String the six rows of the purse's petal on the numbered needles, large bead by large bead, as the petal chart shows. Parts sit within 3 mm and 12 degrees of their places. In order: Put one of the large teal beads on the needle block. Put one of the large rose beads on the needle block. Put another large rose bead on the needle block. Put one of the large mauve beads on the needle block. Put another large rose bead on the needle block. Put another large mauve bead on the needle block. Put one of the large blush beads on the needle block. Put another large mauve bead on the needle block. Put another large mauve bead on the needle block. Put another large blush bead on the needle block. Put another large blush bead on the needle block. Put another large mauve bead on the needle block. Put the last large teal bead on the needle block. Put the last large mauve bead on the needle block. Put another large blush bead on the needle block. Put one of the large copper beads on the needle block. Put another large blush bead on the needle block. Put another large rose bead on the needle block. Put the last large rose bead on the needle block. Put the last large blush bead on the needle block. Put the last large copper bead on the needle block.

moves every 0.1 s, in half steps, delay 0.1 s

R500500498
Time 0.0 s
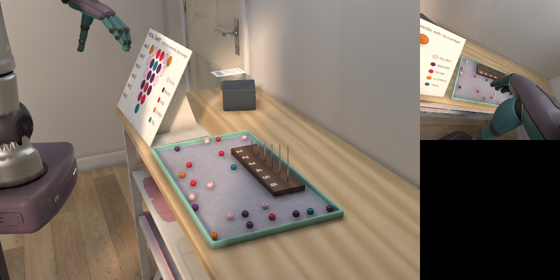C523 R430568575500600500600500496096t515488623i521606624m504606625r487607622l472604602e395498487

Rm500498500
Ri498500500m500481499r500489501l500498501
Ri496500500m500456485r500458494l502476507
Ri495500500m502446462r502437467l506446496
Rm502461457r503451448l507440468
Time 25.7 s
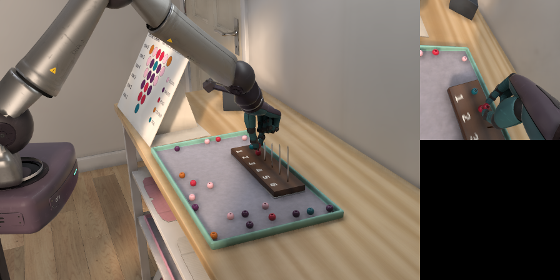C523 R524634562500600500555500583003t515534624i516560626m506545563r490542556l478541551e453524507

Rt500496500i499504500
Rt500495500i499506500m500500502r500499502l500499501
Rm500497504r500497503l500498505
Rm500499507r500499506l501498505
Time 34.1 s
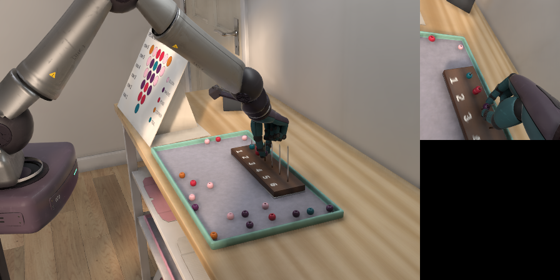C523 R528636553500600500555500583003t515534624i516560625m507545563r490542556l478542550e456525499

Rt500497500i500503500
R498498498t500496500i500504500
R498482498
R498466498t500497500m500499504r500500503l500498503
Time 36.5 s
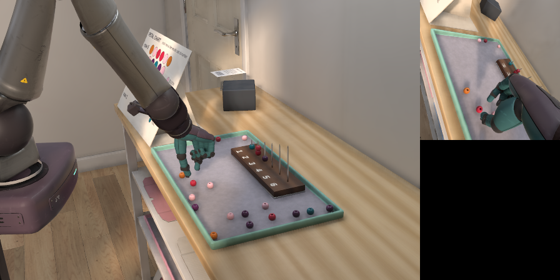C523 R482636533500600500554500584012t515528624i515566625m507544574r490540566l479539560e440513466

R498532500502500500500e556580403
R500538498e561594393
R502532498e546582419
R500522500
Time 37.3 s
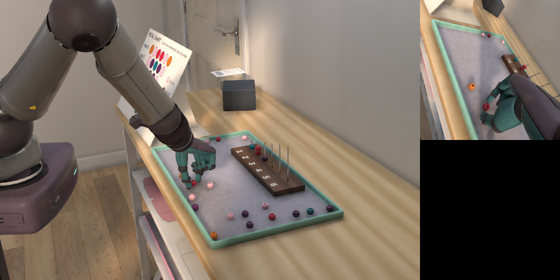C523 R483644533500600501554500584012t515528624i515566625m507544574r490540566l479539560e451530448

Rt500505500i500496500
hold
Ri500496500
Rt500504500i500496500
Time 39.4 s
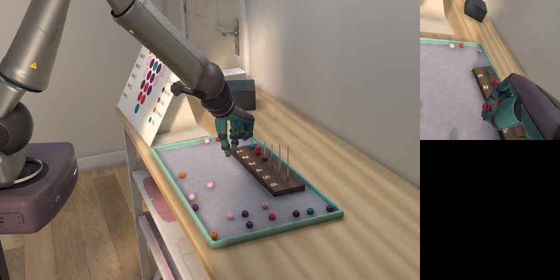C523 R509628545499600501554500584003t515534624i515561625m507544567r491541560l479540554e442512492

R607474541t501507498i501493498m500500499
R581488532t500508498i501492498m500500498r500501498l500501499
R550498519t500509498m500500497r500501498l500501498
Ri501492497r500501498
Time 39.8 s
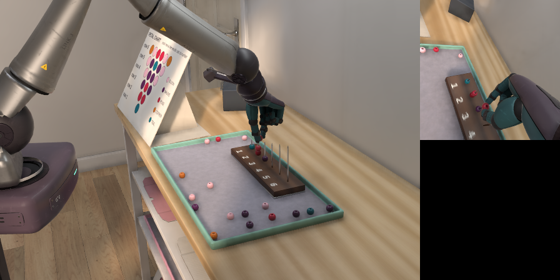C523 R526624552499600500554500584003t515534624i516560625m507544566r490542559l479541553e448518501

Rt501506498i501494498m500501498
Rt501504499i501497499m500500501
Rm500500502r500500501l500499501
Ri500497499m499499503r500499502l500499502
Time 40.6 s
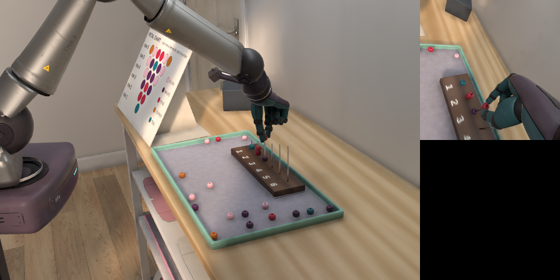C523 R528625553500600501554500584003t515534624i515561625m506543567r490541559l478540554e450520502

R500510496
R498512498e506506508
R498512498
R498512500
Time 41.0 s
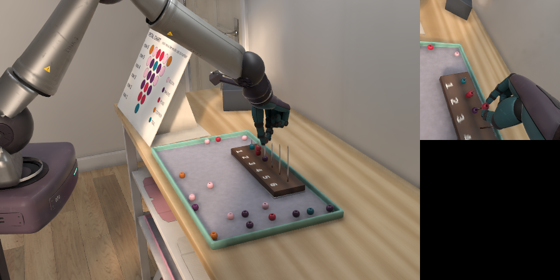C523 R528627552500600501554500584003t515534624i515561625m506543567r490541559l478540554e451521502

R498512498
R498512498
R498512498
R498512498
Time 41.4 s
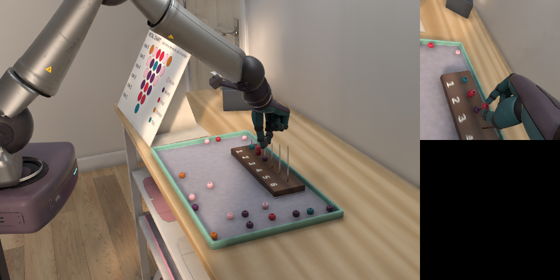C523 R528629552500600500554500584003t515534624i516561625m506543567r490541559l478540554e452521503

R498512498
R498512498
R498512500
R498512500
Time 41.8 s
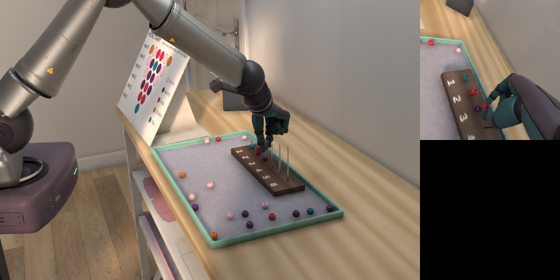C523 R528631552500600501554500584003t515534624i516561625m506543567r490541559l478540554e454523502

R498510498
R498510498
R498510498t500503499i500497499m500500501r500500501
R498510498t500501500i500499500r500500501
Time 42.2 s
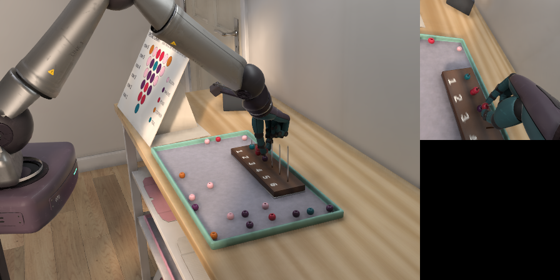C523 R528633552500600501554500584003t515534625i516561625m506543567r490541560l478540554e455524502

R498508498t500499500i500501500m500500499r500500499
R498506498t500497500i500503500m500500499r500500499
Rt500495500i500505500
Rt500495500m500500501
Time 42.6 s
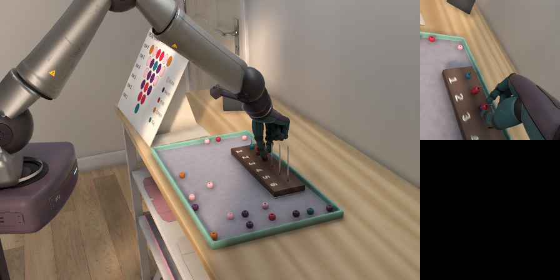C523 R528635552500600501554500584006t515531625i516563625m506543566r490541559l478540554e456524502

Rt500497500i499502500m500500502r500500502l500500502
Rm500500502r500498503l500500503
Rm500500502r500498503
R498490498m500500502r500499503
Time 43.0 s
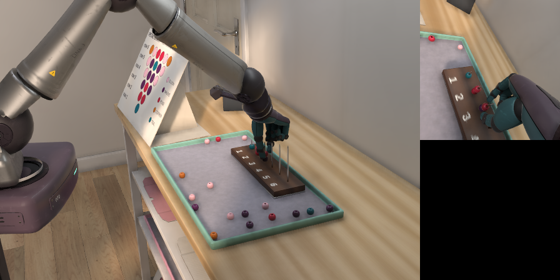C523 R528635552500600501554500584012t515528625i515566626m506543568r490540562l478540556e456525502

R498474498m500500502l500500502
R498450496500504498500m500500502r500500502
R500422494500508498500m500500502
R502408488500516500500m500500502r500501502l501499501
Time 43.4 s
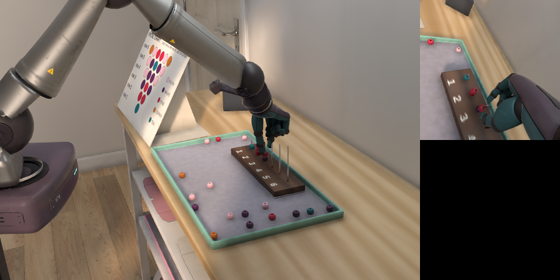C523 R529630552500600501555500583012t515528625i515566626m506543570r490539565l478540558e454523502

R506414482500528500500m500500502l501499501
R511430472500538500500m500500502
R515446464500544500500
R517458458500546500500m500501502
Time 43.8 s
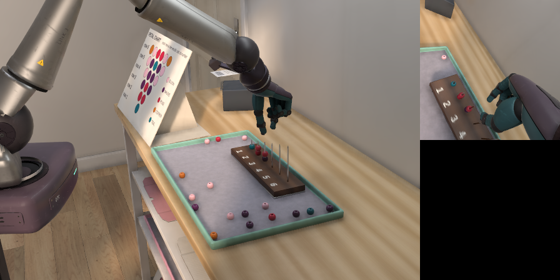C523 R530617549500600500569500573011t515528625i515566626m506543573r490540566l479539560e445516504

R519470456500546500500
R519478456500546500500
R519486454500544500500
R519490454498544500500
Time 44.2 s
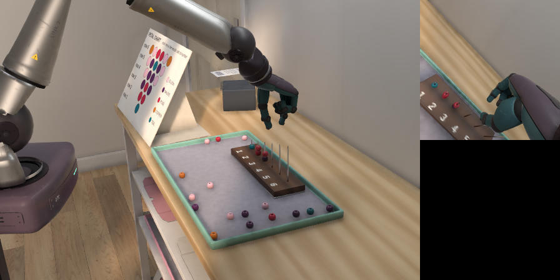C523 R534612542500600501586500551012t515528625i515566626m506543574r490540566l479539560e439513509

R519492454498546500500
R519496458498546500500e485516558
R519498458500546500500e489520560
R517500458500546498500e491526562
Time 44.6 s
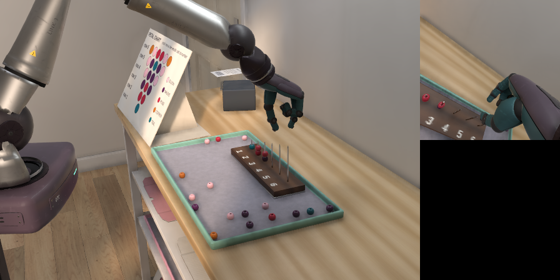C523 R538611534500600500596500527012t515528625i515566626m506543574r490540566l479539560e436514516

R517502458500546498500e495530562
R517504460500544500500e500536564
R517506460500544500500e504540564
R517508460500544500500e506546564
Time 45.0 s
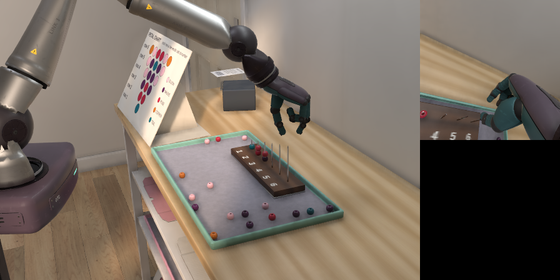C523 R541612528500600501600500500012t515528625i515566626m506543574r490540566l479539560e435519526

R517510460498546500500e507550562
R515510460498546500500e511556558
R515512460498546500500
R517512462500546498500
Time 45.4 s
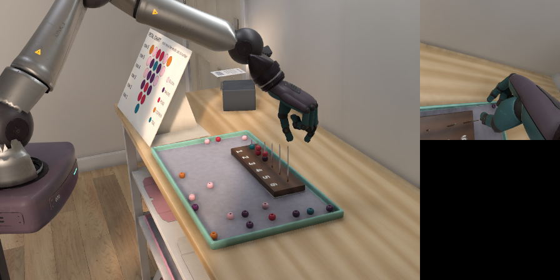C523 R544614521500600500596500473012t515528625i515566626m506543574r490540566l479539560e436527536

R517514462500546498500
R517516462500546500500
R515518460500544500500
R515520460500544500500
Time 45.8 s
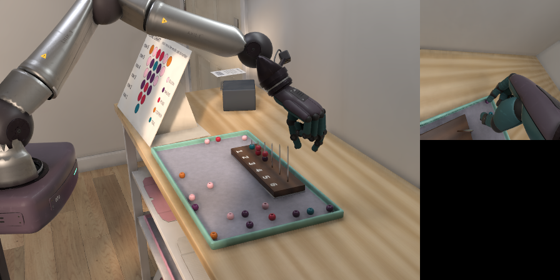C523 R548616515500600501585500448012t515528625i515566626m506543574r490540566l479539560e439537544

R515522458500546500500
R517524460500546500500
R517528460500546500500
R517532460500544500500
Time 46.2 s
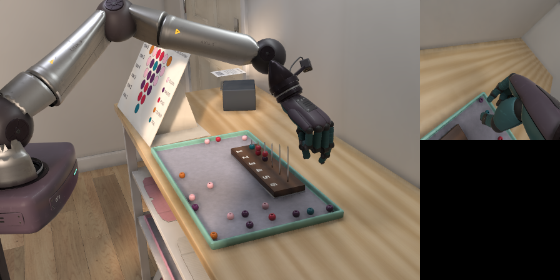C523 R551621508500600501568500427012t515528625i515566626m506543574r490540566l479539560e445548547

R517536458500544500500
R517544460500546500500
R515550460500546500500e552578481
R513554468500538500500e542570481
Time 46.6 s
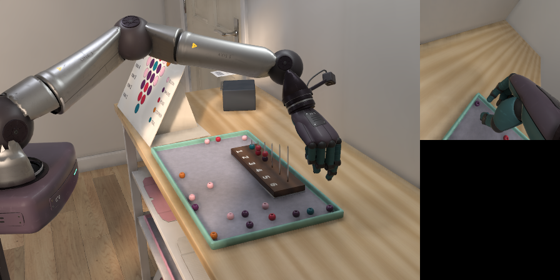C523 R555627501500600501546500411012t515528625i515566626m506543574r490540566l479539560e453558545

R507552478500524500500
R504538486500512500500
hold
R498508496
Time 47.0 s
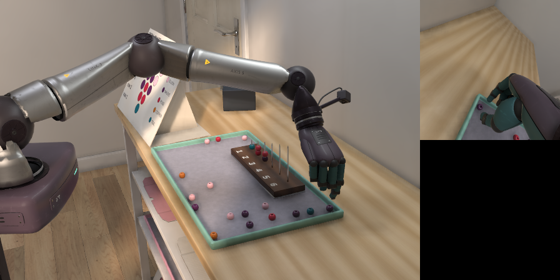C523 R556636498500600500533500406012t515528625i515566626m506543574r490540566l479539560e459568543

hold
hold
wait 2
R498502498
R498506498
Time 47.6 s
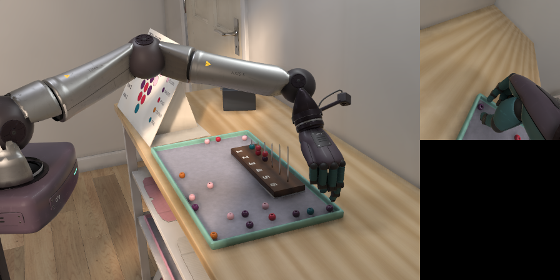C523 R556636498500600500533500405012t515528625i515566626m506543574r490540566l479539560e459569543

R498512498
R498512498
R498512498
R498512498
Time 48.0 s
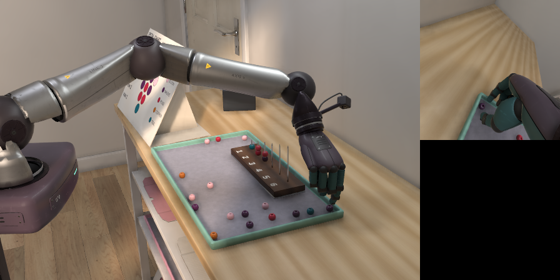C523 R556638498500600500533500405012t515528625i515566626m506543574r490540566l479539560e459570543

R498514498
R498514498
R498512498
R498508498
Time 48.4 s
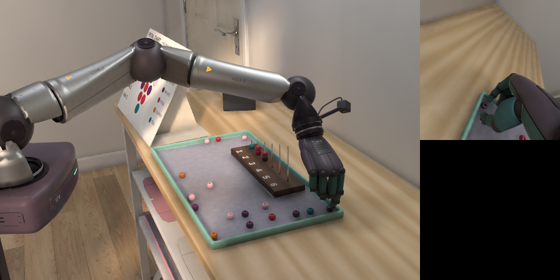C523 R556641498500600500533500405012t515528625i515566626m506543574r490540566l479539560e460571543

R498506500
R498504502
R496504506
R494504508
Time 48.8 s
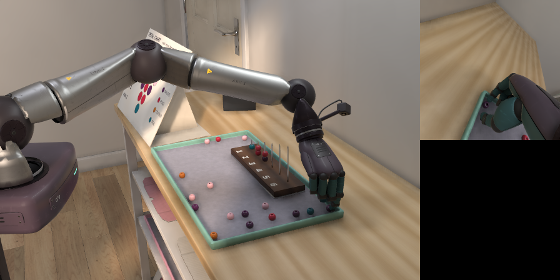C523 R556642498500600500533500405012t515528625i515566626m506543574r490540566l479539560e460572543

R494506508
R494504508
R494502508
hold
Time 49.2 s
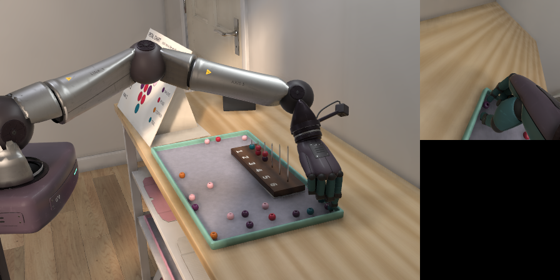C523 R556643500500600500533500406012t515528625i515566626m506543574r490540566l479539560e459572544

hold
hold
R500500498500498500500
R502500494
R504500490
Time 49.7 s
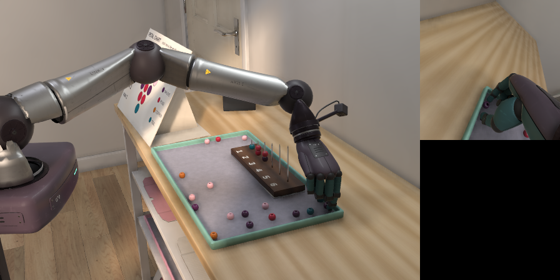C523 R556643500500600500533500406012t515528625i515566626m506543574r490540566l479539560e459572544

R504500490
hold
hold
R498500498
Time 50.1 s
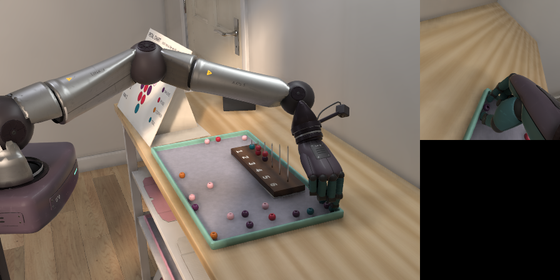C523 R556644499500600500534500406012t515528625i515566626m506543574r490540566l479539560e460572543

Rt500506500i501494500
hold
Rt500506500i501494500
Rt500505500i501494500
Rt500501500i500497500
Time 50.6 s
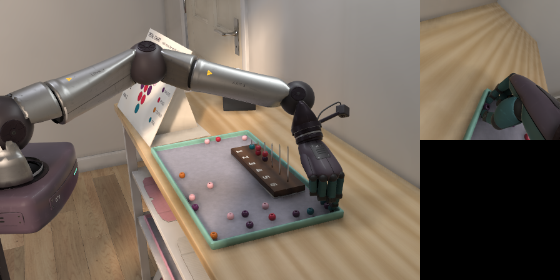C523 R556644499500600500533500406004t515533625i516562626m506543574r490540566l479539560e460573543

Rt500505498i500494498m500500499r500500499
Rt501509496i502490496m500500497r500500497l500500497
Rt501510496i502490496l501500497
R494494498t501511497m500500497r500500497
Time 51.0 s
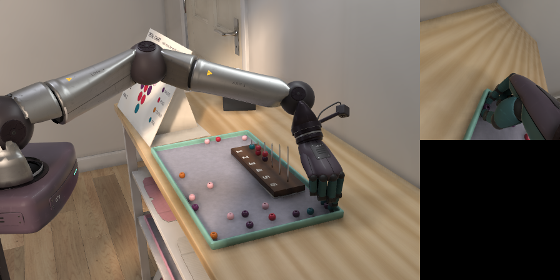C523 R557644499500600500533500406003t515534624i516560626m507544573r490540565l479539559e460573543

R490484496m500500497r500500497l501501498
R474470497500494500500m500500497l500500498
R452458499500482500500m500500497r500500497l500500498
R434452508500470500500m500500497r500500497l500500498
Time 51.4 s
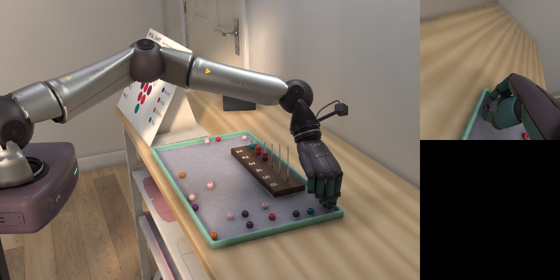C523 R555642499500600500534500406002t515534624i516559625m507544569r490540561l479540555e458571544

R426454516500462500500
R431458526500458500500m500500497r500501497l500501498e425424536
R437464531498456500500
R445470537498454500500
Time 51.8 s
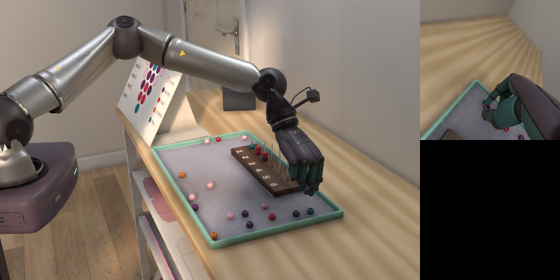C523 R544634501500600500552500415002t515534624i516559625m507544566r491540558l479540553e446557551

R451472539500454500500t502510497m500501498r499501499l500501499
R455474541500454500500
R457476543500456500500
R461478545500456500500r500502499
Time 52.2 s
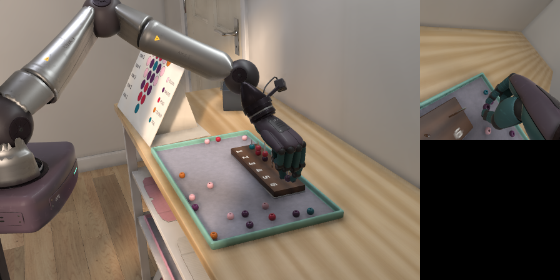C523 R535630508500600500573500432003t515534624i516559625m507545563r490541557l478541552e435544552

R463480547500454500500
R467480547500454500500
R469482549500454500500
R471484551502454500500
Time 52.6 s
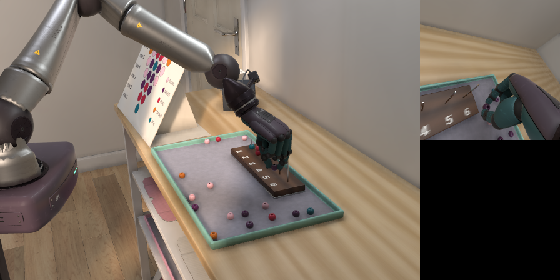C523 R529626516500600500589500454003t515534624i516559625m507545563r490543556l478542551e428531546

R471484551502454502500
R473484553502454500500
R475484555500456500500
R479486559500456500500
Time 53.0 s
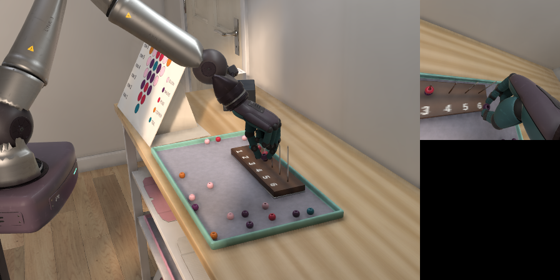C523 R524624525500600500598500480003t515534624i516559625m507545563r490543556l478542551e425520536

R483488562500454500500
R488490566502454500500
R494492570502454500500
R506496574502454500500
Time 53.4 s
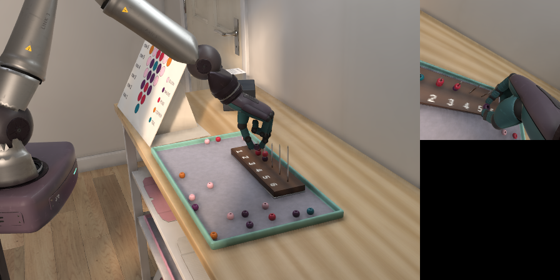C523 R521622535499600499600501507003t515534624i516559625m507545563r490543556l478542551e426514526

R522504578502454500500
R536510567502462500500
R539514547502476500500
R531512527
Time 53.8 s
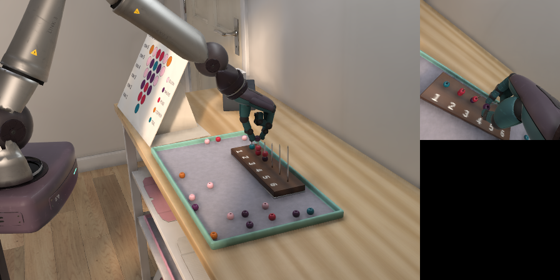C523 R524623549499600500594501533003t515534624i516559625m507545563r490543556l478542551e433514519

R516506512
hold
hold
R498498498500500498500
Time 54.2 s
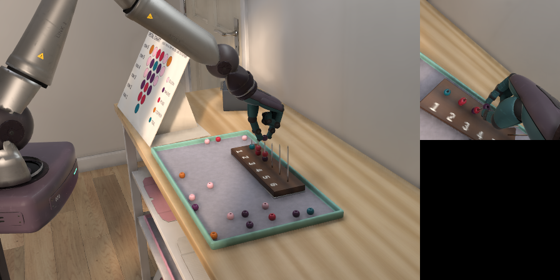C523 R528624552499600500593501537003t515534624i516559625m507545563r490543556l478542551e438517519

hold
hold
hold
R498502500
R498506500
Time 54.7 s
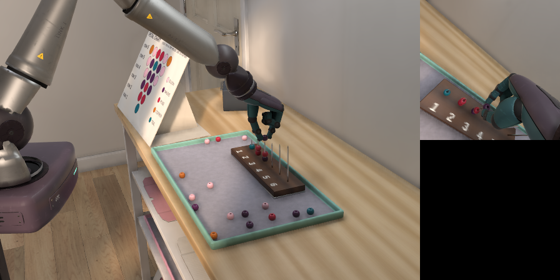C523 R528624552500600500593500538003t515534624i516559625m507545563r490543556l478542551e438517519

R498510502
R498510500
R498512498
R498512498
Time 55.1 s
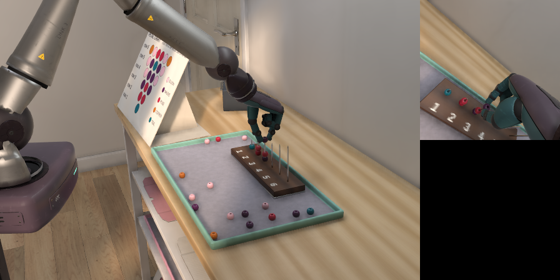C523 R528626553500600500593500538003t515534624i516559625m507545563r490543556l478542551e439517519

R498512498
R498512498
R498512498
R498512498
